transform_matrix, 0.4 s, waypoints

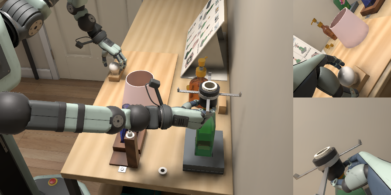R 661 244 988, 25 95 -20, 97 -25 -1, 15, tips 12 20 104, 13 58 105, 6 36 56, -8 34 51. L 195 477 850, 2 0 -100, -99 -10 -2, 63, tips 13 -1 104, 20 -77 106, 5 -77 105, -8 -34 56. Base. Camera 829 -372 1545, -38 67 -64, 89 46 -5
right matrix: 0.060 0.967 0.248 0.661 0.196 -0.255 0.947 0.244 0.979 -0.008 -0.205 0.988; gripper: 0.015; thumb: 0.012 0.020 0.104; index: 0.013 0.058 0.105; middle: 0.006 0.036 0.056; ring: -0.008 0.034 0.051
left matrix: 0.102 -0.995 0.016 0.195 -0.995 -0.102 0.000 0.477 0.002 -0.016 -1.000 0.850; gripper: 0.063; thumb: 0.013 -0.001 0.104; index: 0.020 -0.077 0.106; middle: 0.005 -0.077 0.105; ring: -0.008 -0.034 0.056
base: 0.000 0.000 0.000

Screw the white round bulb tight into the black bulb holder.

right matrix: 0.061 0.967 0.247 0.661 0.198 -0.254 0.947 0.243 0.978 -0.009 -0.207 0.986; gripper: 0.000; thumb: 0.016 0.047 0.095; index: 0.017 0.031 0.094; middle: 0.006 0.037 0.054; ring: -0.008 0.034 0.048
